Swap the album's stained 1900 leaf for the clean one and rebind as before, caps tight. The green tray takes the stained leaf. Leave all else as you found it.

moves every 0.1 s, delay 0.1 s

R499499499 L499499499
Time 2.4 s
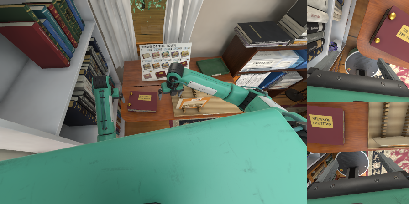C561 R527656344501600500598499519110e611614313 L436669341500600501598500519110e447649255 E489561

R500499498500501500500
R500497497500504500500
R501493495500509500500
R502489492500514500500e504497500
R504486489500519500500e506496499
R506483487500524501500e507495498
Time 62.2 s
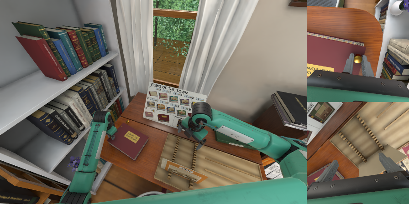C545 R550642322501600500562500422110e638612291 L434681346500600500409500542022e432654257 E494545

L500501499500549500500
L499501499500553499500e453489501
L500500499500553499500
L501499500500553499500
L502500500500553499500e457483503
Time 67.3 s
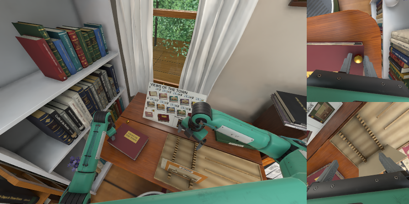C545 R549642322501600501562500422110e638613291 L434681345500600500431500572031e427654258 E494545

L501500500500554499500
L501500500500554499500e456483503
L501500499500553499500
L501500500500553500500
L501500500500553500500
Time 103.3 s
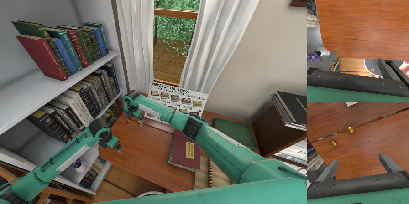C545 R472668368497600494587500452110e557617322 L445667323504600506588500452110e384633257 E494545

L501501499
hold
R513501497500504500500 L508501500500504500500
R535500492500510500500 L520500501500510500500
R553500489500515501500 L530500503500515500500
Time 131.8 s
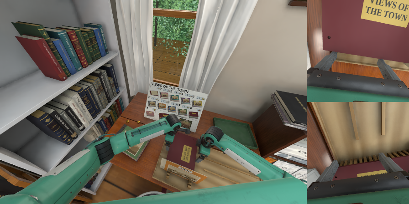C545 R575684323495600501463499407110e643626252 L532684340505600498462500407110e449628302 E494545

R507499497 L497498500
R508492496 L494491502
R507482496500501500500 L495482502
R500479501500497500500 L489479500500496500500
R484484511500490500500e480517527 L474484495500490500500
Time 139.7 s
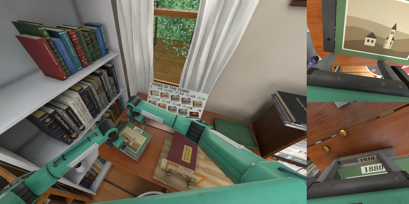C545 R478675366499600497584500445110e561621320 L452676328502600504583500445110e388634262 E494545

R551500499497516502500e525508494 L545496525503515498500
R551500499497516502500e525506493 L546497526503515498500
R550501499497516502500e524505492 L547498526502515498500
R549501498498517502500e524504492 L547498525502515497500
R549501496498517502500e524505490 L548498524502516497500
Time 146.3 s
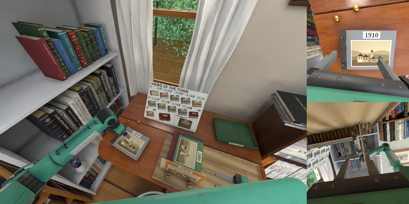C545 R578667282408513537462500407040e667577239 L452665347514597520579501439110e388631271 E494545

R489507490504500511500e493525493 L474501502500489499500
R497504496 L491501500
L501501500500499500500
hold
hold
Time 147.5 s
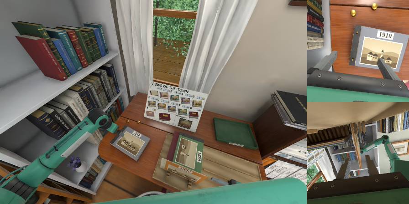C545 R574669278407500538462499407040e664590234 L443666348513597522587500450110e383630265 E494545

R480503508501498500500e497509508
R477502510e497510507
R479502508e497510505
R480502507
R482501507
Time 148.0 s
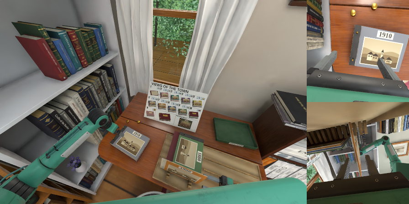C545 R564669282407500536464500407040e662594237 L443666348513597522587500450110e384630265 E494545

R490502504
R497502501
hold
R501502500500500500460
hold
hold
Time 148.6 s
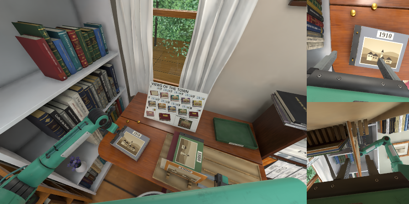C545 R560669284407500536464500407040e661597237 L443666348513597522587500450110e383630265 E494545

hold
hold
hold
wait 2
R501485499e506485512
R501469499499500500500e510472518
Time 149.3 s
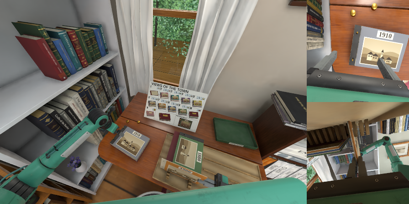C545 R560669284407500536464501407004e661597237 L443666348513597522587500450110e383630265 E494545

R499465501496500500500
R495470504494502500500
R491478508490504499500
R488484511486506498500
R486487512484506497500
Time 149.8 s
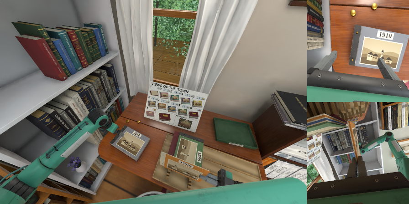C545 R557654286408506539460492408004e666582244 L443666348513597522587500450110e383630265 E494545

R485488512484506497500
R486489513484507497500
R488491513484507497500
R490494513486507497500
R494497512486507497500
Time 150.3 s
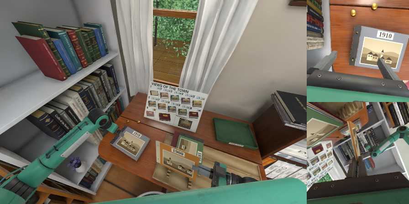C545 R549647293415525546448469420004e667576247 L443666348513597522587500450110e384630265 E494545

R497497509487506499500e496521485
R498496505491504500500e496519492
R499498504494503501500
R500500503493502502500
R500500504493502503500
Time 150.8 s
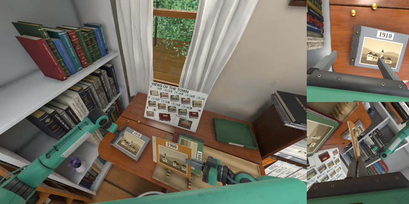C545 R542644298420537547441457432004e666582243 L443666348513597522587500450110e384630265 E494545

R496501507492503503500
R489502511489504504500e489525533
R484503513487505505500
R480505513487505506500
R477506514487505506500
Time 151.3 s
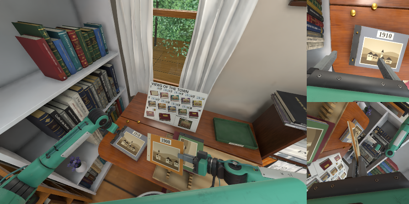C545 R533644304421542544439442446004e663591252 L443666348513597522587500450110e384630265 E494545

R476507516487506507500
R475508518488507508500
R473510519487507509500
R472512520487507509500
R471514521488507510500
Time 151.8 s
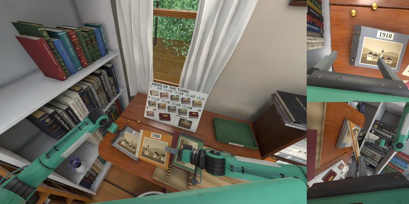C545 R519648313420542543443424469004e654607265 L443666348513597522587500450110e384630265 E494545

R469515521488507511500
R469516522488507512500
R469516522488508512500
R469517522488508512500
R468517523488508512500
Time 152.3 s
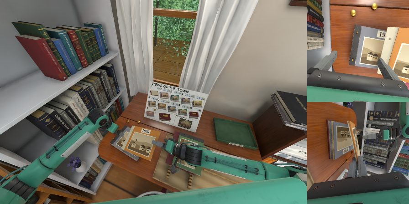C545 R502655325418536544457410494004e638626270 L443666348513597522587500450110e384630265 E494545

R469517523488507511500
R475514518490506509500
R488507509495503505500
hold
hold
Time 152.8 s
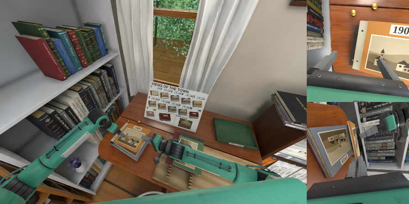C545 R488662335417531547473405515004e621639271 L443666348513597522587500450110e384630265 E494545

hold
hold
R497504500
R493506501500501500500
R492507501
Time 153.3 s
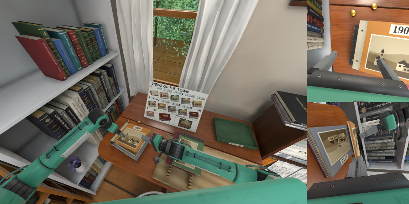C545 R488662335417531547473405515004e621640272 L443666348513597522587500450110e384630265 E494545

R493506500
R496504500500500500500
hold
hold
hold
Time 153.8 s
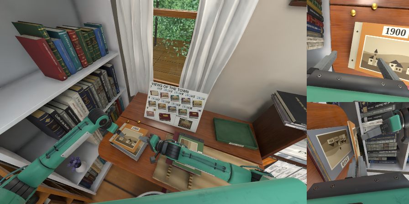C545 R484665336418532548472405516004e617642272 L443666348513597522587500450110e384630265 E494545

hold
hold
hold
R502500499
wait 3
R501502499
hold
R501504499
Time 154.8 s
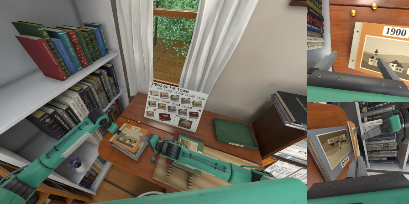C545 R484665336418532548472405516004e617642272 L443666348513597522587500450110e384630265 E494545

R501506500
R501509500
R501510499
R501512499
R501515499
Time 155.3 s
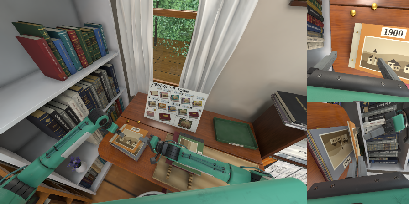C545 R484668336418531547473405515004e616643271 L443666348513597522587500450110e384630265 E494545

R500512500
hold
hold
hold
R503505500498500496517
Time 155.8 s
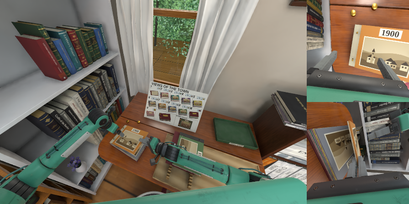C545 R484671335418532547472405515004e616643270 L443666348513597522587500450110e384630265 E494545

R504508499495500491539
R505512499493500488500
R503509499493500489537
R504508499493500489500
R505508498494500490506
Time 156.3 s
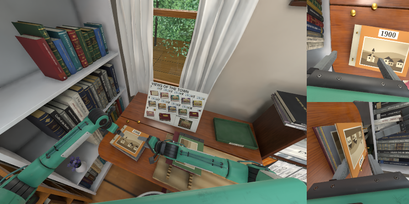C545 R485675335423547544459412523064e616640278 L443666348513597522587500450110e384630265 E494545

R506509498495499491500
R507510496495499493500
R508508495496500494500e486503509
R510505494497500494504
R512496493497500494500
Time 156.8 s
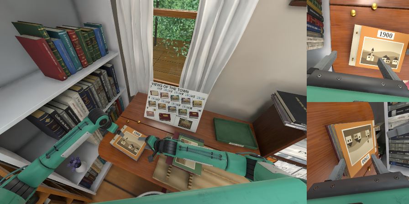C545 R487679334432562539446421531070e617636285 L443666348513597522587500450110e384630265 E494545

R514487492496500494509
R515477492496500493500
R516470492496500493527
R520466489497500495500
R524467487
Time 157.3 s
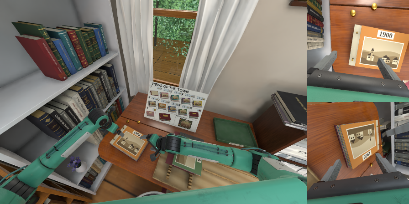C545 R493672331439571535438430535093e621630289 L443666348513597522587500450110e384630265 E494545

R517480491499500499500
hold
hold
hold
hold
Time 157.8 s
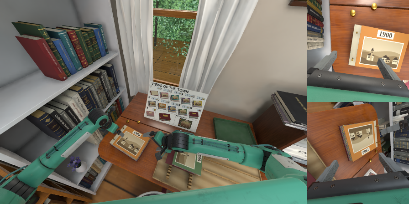C545 R500660327442575533436433537110e627625290 L443666348513597522587500450110e384630265 E494545

hold
R502500500
R501498503502500502500
R500495507504501504500
R500491512506502506500
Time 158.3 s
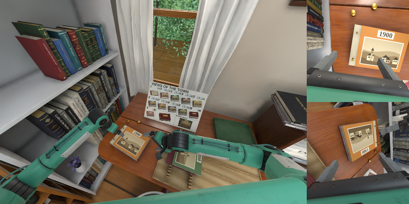C545 R500660327441574534436432537110e627625290 L443666348513597522587500450110e384630265 E494545

R500485517509503508500
R500479522512503511500
R501473524515503513500
R503467525518502514500e492508499
R505461523520501515500e493507498
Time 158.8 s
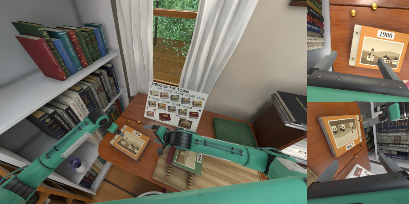C545 R499650337433556548450417525110e630626285 L443666348513597522587500450110e384630265 E494545

R507457520522499515500e494508496
R509454514524497514500e495508494
R511453506526494512500e496507493
R512455497528491510500e498506492
R513460488529488508500e499505493
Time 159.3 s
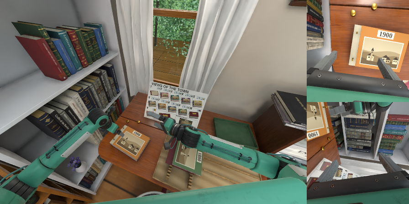C545 R502627346421515559472405486110e635625278 L443666348513597522587500450110e384630265 E494545

R513469478529485504500
R513481471528483498500
R513494465526480493500e505495499
R515509462524479488500e506494500
R519526462521479482500e507492501
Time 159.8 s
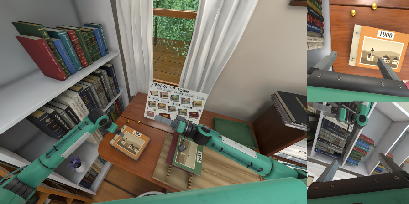C545 R507612334406490532486425435110e641625266 L443666348513597522587500450110e384630265 E494545

R524538464519479476500e509489503
R530548469516481471500e508488504
R538555476513484468500e507490504
R547559483510486466500e505492503
R556558490507489464500e503495502
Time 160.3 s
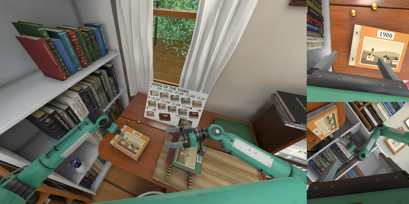C545 R520631317404529499488456411110e648618258 L443666348513597522587500450110e384630265 E494545

R563553496506493463500e502497501
R568548500505496463500e501499501
R569539503503499465500e499501501
R568530505502501467500e497504503
R564522505502502471500e497505503
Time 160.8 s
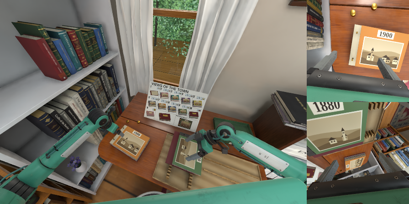C545 R552657315442581494478477405110e654611253 L443666348513597522587500450110e384630265 E494545

R559516504502503474500e496506504
R552510503501504477500e496506505
R543505502501504482500e494508506
R533503502501503486500e494510507
R523502500501502490500e493511508
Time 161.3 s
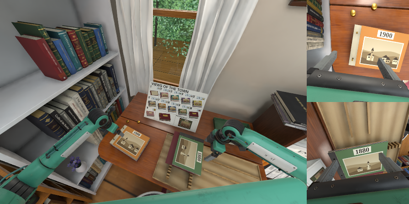C545 R580663318483599498465493406110e657607250 L443666348513597522587500450110e384630265 E494545

R512502499500502495500
R506502499
hold
hold
hold
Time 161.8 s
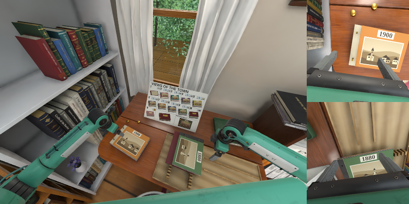C545 R586663318493600499462497407110e657606249 L443666348513597522587500450110e384630265 E494545

hold
hold
R501502497
hold
R502502497
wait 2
L521494497500503501500
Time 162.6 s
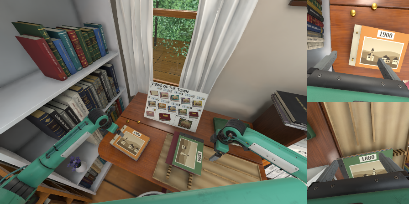C545 R586663318492600499462496407110e657606249 L443666348513597522587500450110e384630265 E494545

L540489495500506501500
L548491495499511501500
L545497495498516502500
L541500494499518502500
L541501494499519502500
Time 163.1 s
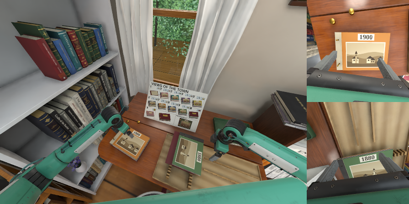C545 R586663318492600499462496407110e657606249 L460662346514597519578501438110e392632274 E494545

L541501494498519502500
L541500495498518503500
L541500494499518503500
L541501494499519502500
L541501495498519502500
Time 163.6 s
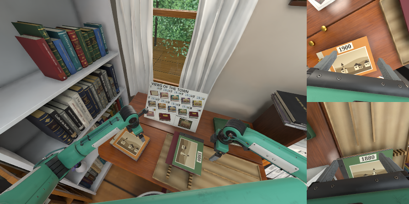C545 R586663318492600499462496407110e657606249 L483662343515598511549502413110e405632285 E494545

L541501494498519502500
L541500495499518502500
L540500494499518502500
L540500494498518502500
L540500495498518502500
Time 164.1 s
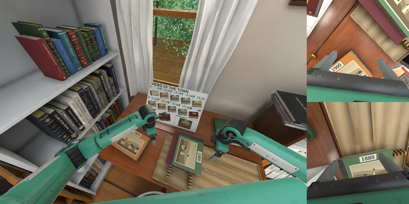C545 R586663318492600499462496407110e657606249 L504662340513599503516501401110e421630296 E494545

L541501495499519502500
L540501495499519502500
L540500495499518502500
L540500495499518502500
L540501494499518502500
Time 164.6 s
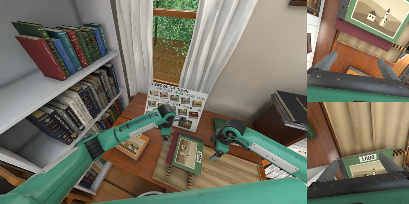C545 R586663318492600499462496407110e657606249 L525662338509600497482498402110e439625304 E494545

L538500495499517502500
L524500497499511501500
L509501499
hold
L501501500500500500500
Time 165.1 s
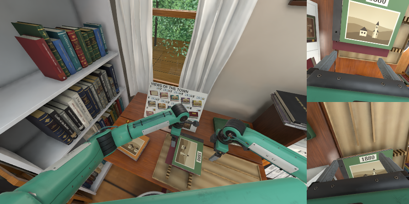C545 R586663318492600499462496407110e656606249 L537662336505600494463496407110e453621307 E494545

hold
hold
R502514503500499500500 L504513503
R501526507 L506525507501500500500
R501531509 L507531509
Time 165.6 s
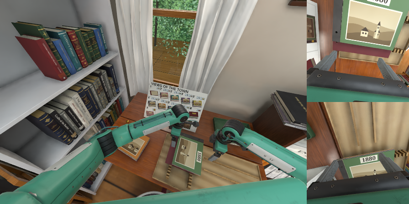C545 R586666319493600499463496407110e656607250 L538665337505600494463496407110e453621307 E494545

R501529508 L507530509
R501522504 L506523505
R500515501 L504515501
R501511500 L503511500
R501510500 L502510500
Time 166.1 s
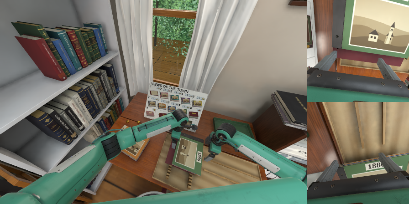C545 R585678322493600499463496407110e652614251 L540677340505600494463497407110e457623305 E494545

R501510499 L502510500
R500509499 L502509499
R500507499 L502506499
L502503500
hold
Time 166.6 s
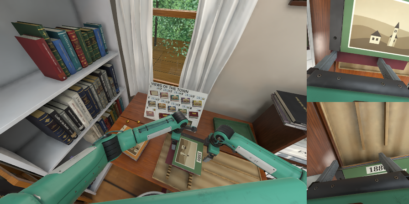C545 R585681322493600499463497407110e650616250 L540681340505600494463497407110e458624304 E494545

R502501499
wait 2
R501501499500499500500 L501502500
hold
R502502499500500500500
L501501500
hold
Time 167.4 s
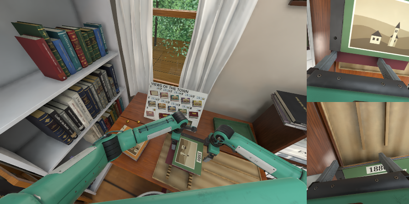C545 R585681322493600499464497407110e650616251 L541681340505600494463497407110e458624304 E494545

R501501499
hold
R500501499
R499501500 L503501499
R497501501e489514507 L506501498
R496502501e487516507 L508502497
R495502501 L508502497
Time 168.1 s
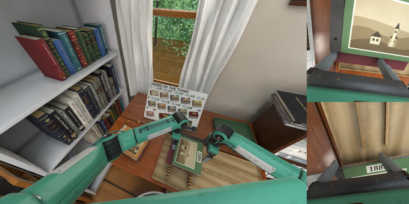C545 R585681323493600499464497407110e650617251 L541681340505600494463497407110e459624304 E494545

R494500502 L507500497
R492493503501499501500 L505493496500499499500
R487489505501496502500 L500488495499496498500
R477490508501491502500 L487489491499491498500
R466495511501486503500 L476494489499486498500
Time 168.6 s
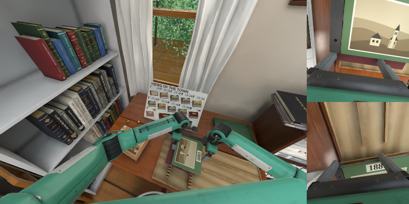C545 R582679324495600498466497406110e648619253 L540679340504600496465497406110e457624304 E494545

R461497513501484503500 L471496488499484497500
R459497514501483503500 L471496488499483497500
R458498513501483503500 L472496488500483497500
R458498512500483504500e461524535 L473496488500483497500
R456498512500483504500e458523536 L473496489499483497500
